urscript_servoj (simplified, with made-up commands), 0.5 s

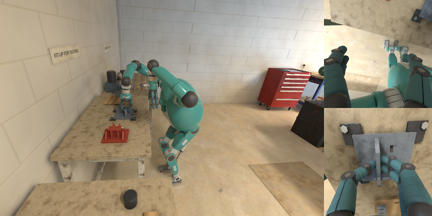R joints 147 33 -105 85 124 -73 83, 485 52 63, 4 -1 -100, 98 -20 4, 4, tips 0 -11 145, 12 11 146, -12 10 147. L joints 131 100 -60 119 -51 115 -31, 335 307 224, 0 0 -100, 0 -100 0, 126, tips 0 75 145, 12 -74 147, -12 -74 147. Torso joints 391. Base. Camera 577 1198 619, -30 -85 -43, -95 31 5
right: servoj([2.5577, 0.5731, -1.8357, 1.4882, 2.1576, -1.2679, 1.4556])
right: rq_move(247)
right: set_thumb([0.000, -0.011, 0.145])
right: set_index([0.012, 0.011, 0.146])
right: set_middle([-0.012, 0.010, 0.147])
left: servoj([2.2906, 1.7480, -1.0475, 2.0712, -0.8895, 2.0115, -0.5366])
left: rq_move(0)
left: set_thumb([0.000, 0.075, 0.145])
left: set_index([0.012, -0.074, 0.147])
left: set_middle([-0.012, -0.074, 0.147])
set_torso([0.391])
set_base([0.000, 0.000, 0.0000])

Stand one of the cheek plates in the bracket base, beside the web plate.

right: servoj([2.5560, 0.5721, -1.8371, 1.4898, 2.1569, -1.2664, 1.4562])
right: rq_move(228)
right: set_thumb([0.000, -0.016, 0.145])
right: set_index([0.012, 0.014, 0.146])
right: set_middle([-0.012, 0.015, 0.147])
left: servoj([2.2912, 1.7479, -1.0470, 2.0707, -0.8891, 2.0123, -0.5362])
